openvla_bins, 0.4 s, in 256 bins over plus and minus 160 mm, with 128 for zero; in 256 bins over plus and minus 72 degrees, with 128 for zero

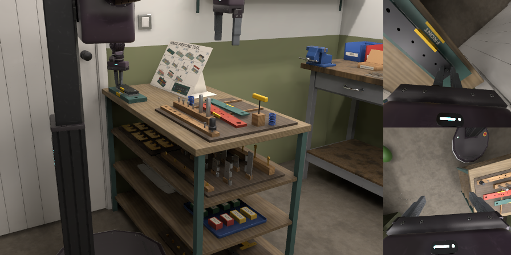R 101 -259 1135, -1 95 33, -34 -31 89, 110. L -407 -252 2185, -1 95 33, -96 -10 26, 14. Base. Camera 1361, 1 -95 -33

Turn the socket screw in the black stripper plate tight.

128 128 128 128 128 128 255 128 128 128 128 73 109 1 128 128 128
